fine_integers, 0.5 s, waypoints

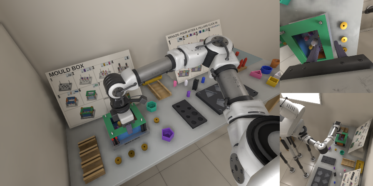R 600 206 94, 0 0 -100, -100 0 0, 50. Base. Camera 237 259 597, 70 -25 -67, -43 -90 -11
59974,20585,9389,22242,-22170,30,4997,0,0,0

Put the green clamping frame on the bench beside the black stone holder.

59957,20577,9409,22263,-22161,25,0,-42,0,0
